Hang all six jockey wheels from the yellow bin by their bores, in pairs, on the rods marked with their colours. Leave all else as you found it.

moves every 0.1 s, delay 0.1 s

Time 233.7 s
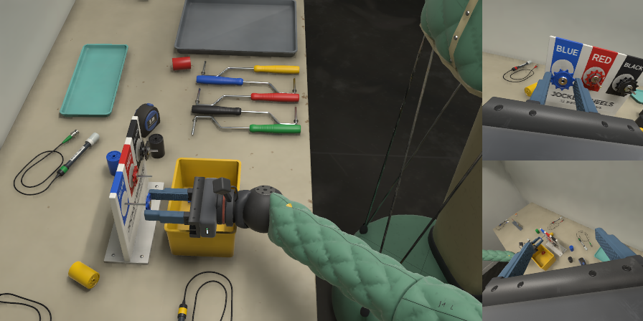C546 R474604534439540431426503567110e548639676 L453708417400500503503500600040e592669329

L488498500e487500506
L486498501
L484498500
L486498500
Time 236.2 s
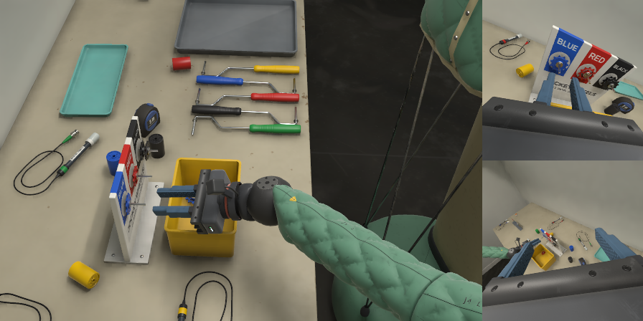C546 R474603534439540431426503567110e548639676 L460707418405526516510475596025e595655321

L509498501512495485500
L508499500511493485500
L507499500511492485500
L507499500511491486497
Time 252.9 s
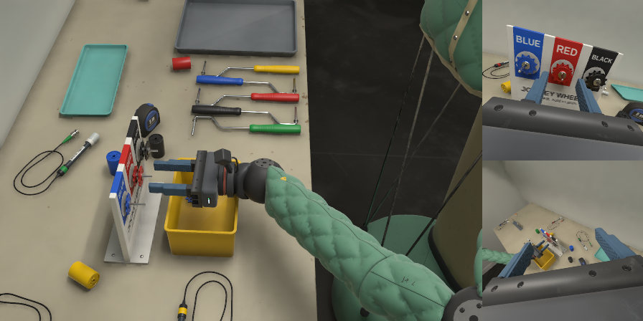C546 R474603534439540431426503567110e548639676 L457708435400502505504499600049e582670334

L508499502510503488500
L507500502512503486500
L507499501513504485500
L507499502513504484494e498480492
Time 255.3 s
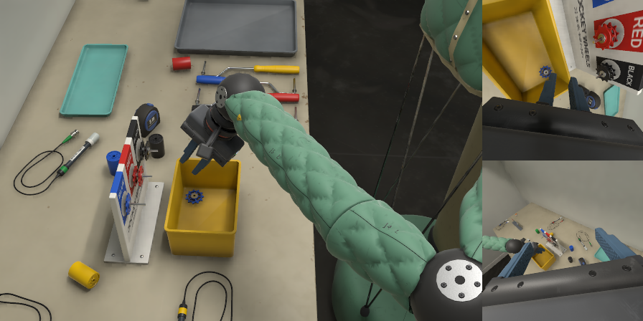C546 R474604534439540431426503567110e548639676 L472710445456590508422458546023e564650336

L504501504504483489500
L503500504504483489500
L503501504504483490500
L503501504503483491500
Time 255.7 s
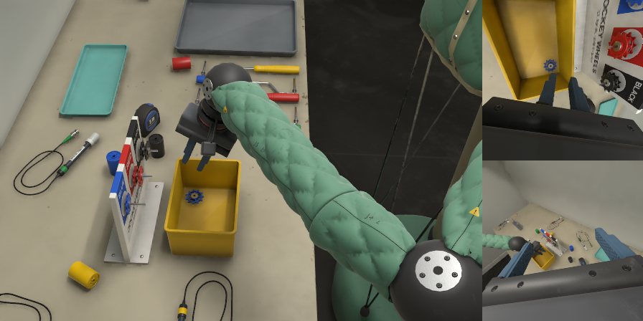C546 R474604534439540431426503567110e548639676 L473711447469595505408469523023e560651340

L503501504503483492500
L502500504503482492500
L502501504503482492500
L502501503502482492500
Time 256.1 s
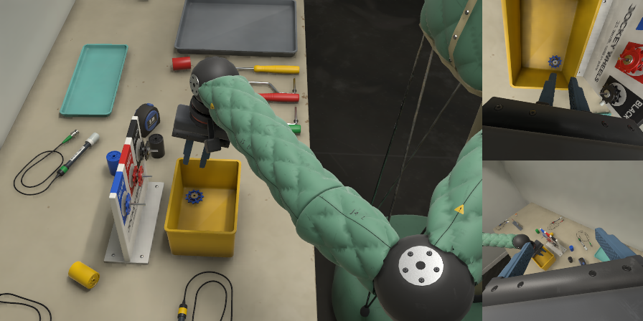C546 R474603534439540431426503567110e548639676 L474712449480598503402480498023e556655344

L501501502502481493500
L501501504502481494500
L500502503502481494500
L499502502502481494500e492507511
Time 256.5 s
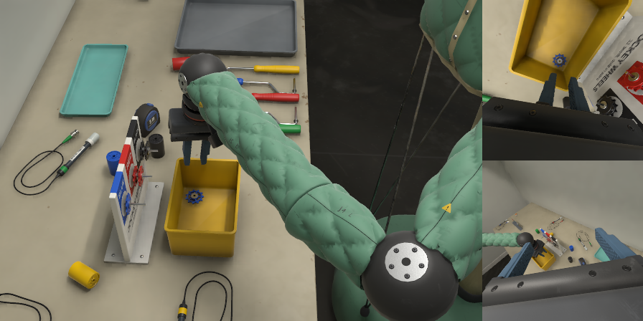C546 R474604534439540431426503567110e548639676 L474713451489599502405490471023e554658348

L500502502501481495500
L500502502500481497500
L500502501500481497500
L499502500500480497500
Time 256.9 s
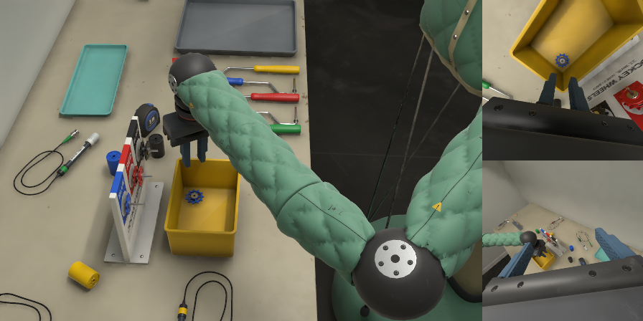C546 R474604534439540431426503567110e548639676 L473714452495600501416497446023e552661351

L499501500499480498500
L499502501499481498500
L499505500500486498500
L500507499500492499500
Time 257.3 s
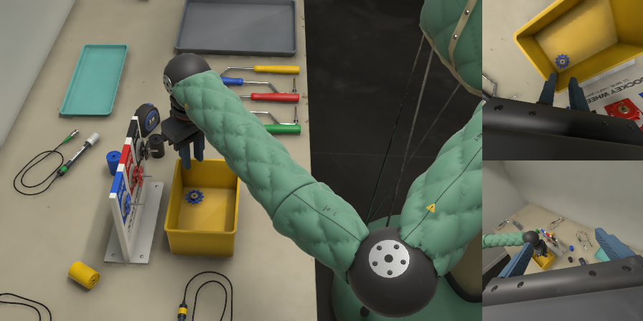C546 R474603534439540431426503567110e548639676 L472716452499600500434499425023e551664353

L501505499
hold
hold
hold
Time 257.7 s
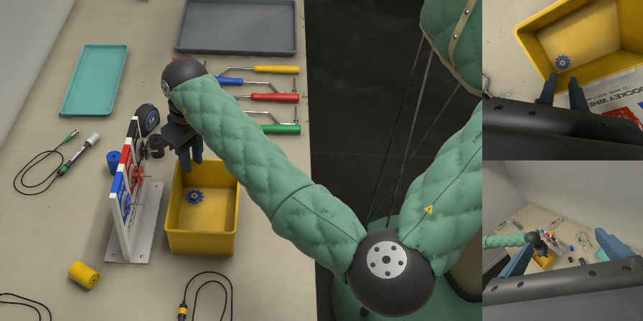C546 R474603534439540431426503567110e548639676 L472718452500600499437499422023e551665354

L501512499e498503504
L500527499
L501539499
L501543499
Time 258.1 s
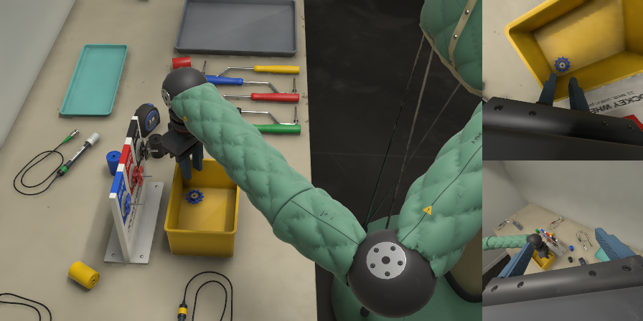C546 R474604534439540431426503567110e548639676 L472727452500600499437499422023e552668355

L501538499
L501527499
L501517500
L501511500
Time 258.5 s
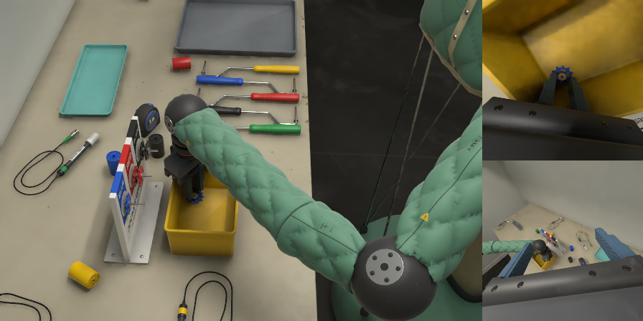C546 R474604534439540431426503567110e548639676 L472740452500600500437499422023e554673357

L501505499
hold
L501500499500500500491
hold
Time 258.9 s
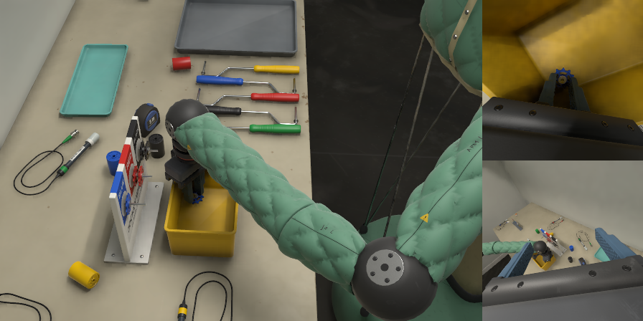C546 R474603534439540431426503567110e548639676 L472742452500600499437499422023e555674357

hold
hold
L502500499
L503499497500500500496
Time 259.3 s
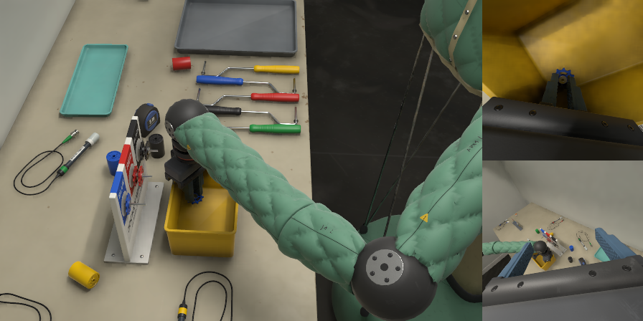C546 R474604534439540431426503567110e548639675 L472742452500600499437499422017e555674357

L504498494
L505498493
L504498494
L503498496
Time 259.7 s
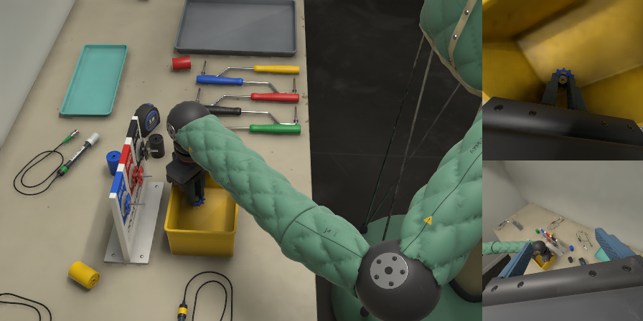C546 R474603534439540431426503567110e548639676 L473742450500600499437499422016e556674355

L502498498500500500530
hold
hold
hold
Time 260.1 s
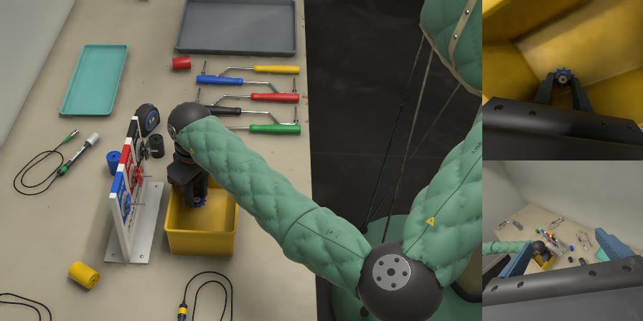C546 R474604534439540431426503567110e548639676 L473741449500600499437499422046e556674355

hold
hold
L501501499
L502503498500501501500
hold
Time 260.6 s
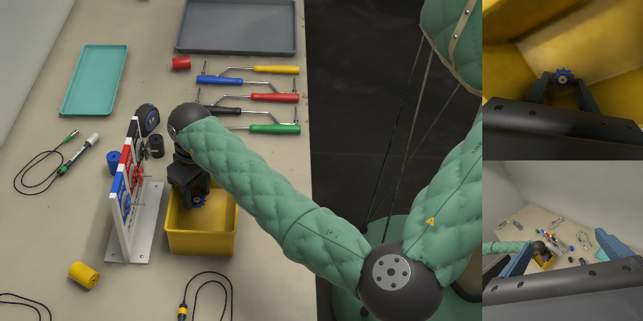C546 R474603534439540431426503567110e548639676 L473742449500600499436499423046e557674355

L501500499
hold
L501499500500500500460
L501499499500500500460
L501499499500500500460
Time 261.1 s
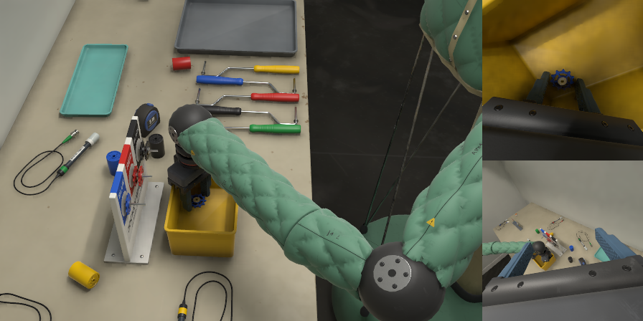C546 R474604534439540431426503567110e548639676 L473743449499600499436499423044e557674355

L501498499501500500490
L502495500501500500490e495497502
L502489499500500500490
L501480499
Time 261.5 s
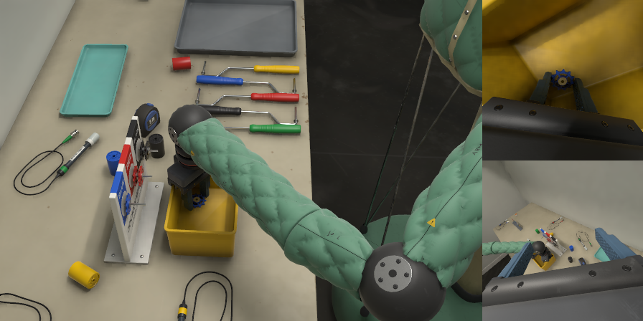C546 R474604534439540431426503567110e548639676 L473742449499600500436500423040e556673354

L500469500
L501461500
L502455500
L501457499
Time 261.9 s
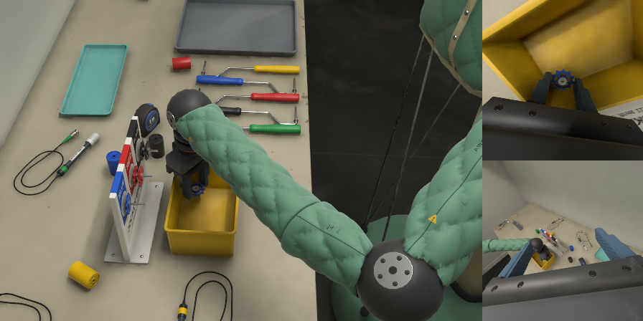C546 R474604534439540431426503567110e548639676 L474727449499600499436499423040e555668352

L501463500
L502478500
L501489500
hold
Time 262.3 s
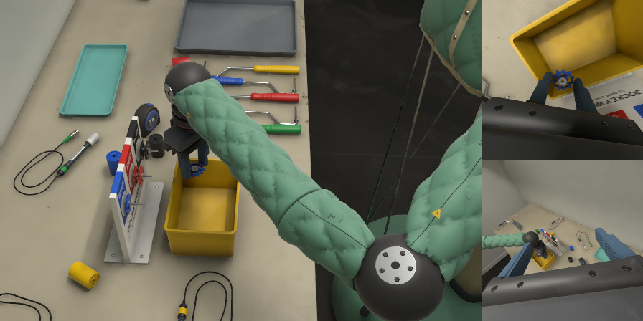C546 R474603534439540431426503567110e548639676 L474717449499600500436499423040e553664351

L501499499
hold
L501498499500504501500
L501496498501512502500e498493498
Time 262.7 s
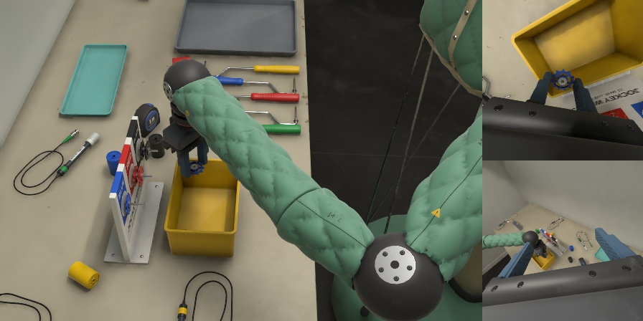C546 R474603534439540431426503567110e548639676 L473717449499600500435499424040e553664351

L500495497501518504500
L500495497502520504500
L500496497502519504500
L500495497501519504500
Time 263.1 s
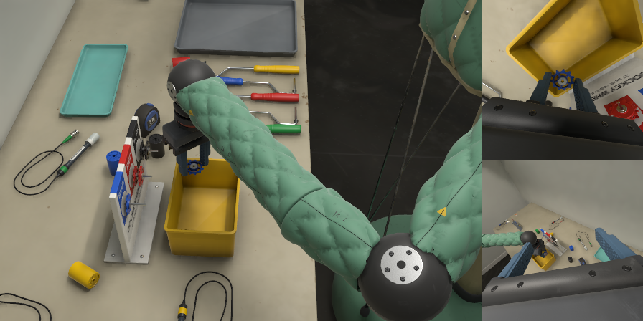C546 R474603534439540431426503567110e548639676 L473715448494600503417497444040e555660348

L500495496500520505500
L499495495499519506500
L499495493498518507500
L499496493497518507500
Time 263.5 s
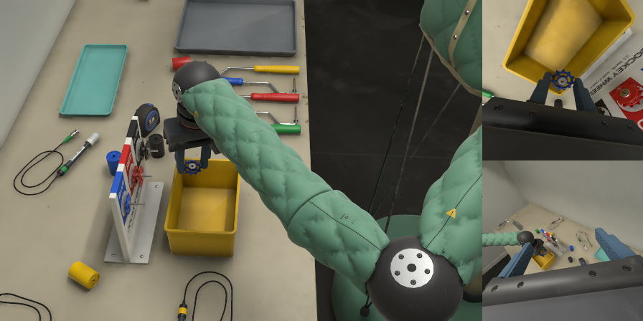C546 R474604534439540431426503567110e548639676 L472714447487599503406489469040e557657345

L499496493496519508500
L498496492496519508500
L498496491496518508500
L498496491495517509500
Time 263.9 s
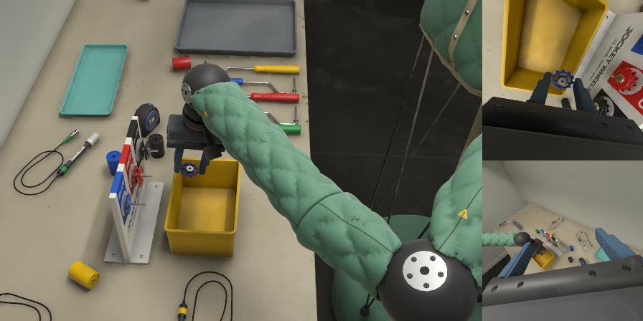C546 R474603534439540431426503567110e548639676 L471713444477597503403477496040e559654341

L498496491494517510500e504490493
L498496490494517509500
L498497490494517509500
L498497489494516510500
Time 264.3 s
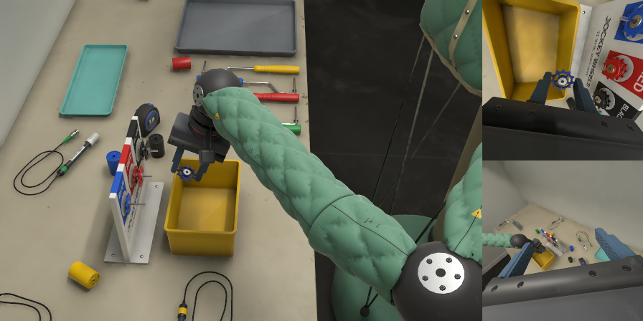C546 R474603534439540431426503567110e548639676 L470712440465594501409465522040e563650337

L498497490493515511500
L498497490493516511500
L497498489493515511500
L497498489493515511500
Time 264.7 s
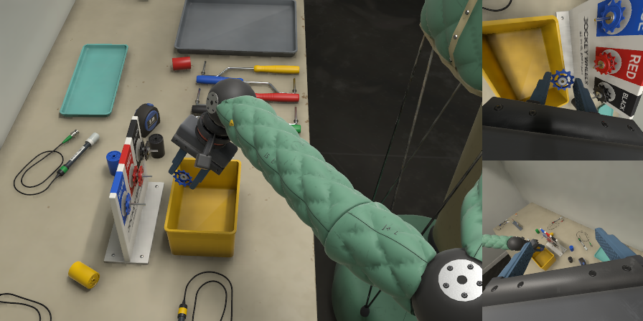C546 R474603534439540431426503567110e548639676 L468711436451587501422456545040e568648333

L497497489492515511500
L497497488491515512500
L497497489491514513500
L497497489492513512500
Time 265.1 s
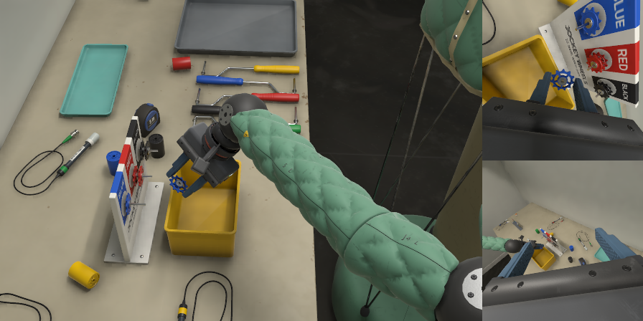C546 R474603534439540431426503567110e548639676 L467710431438579503441452565040e573646329

L497497489492514512500
L497497489491514513500
L497498489491513514500
L497498490491511514500
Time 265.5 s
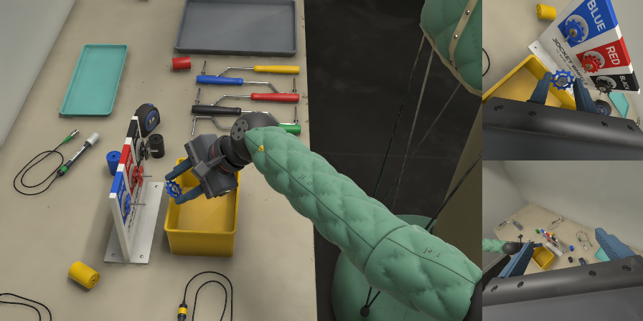C546 R474603534439540431426503567110e548639676 L465710427426567506464453581040e580646325

L497498489490511514500
L496497490490511514500
L496498490490510514500
L497498491490508515500e509507498
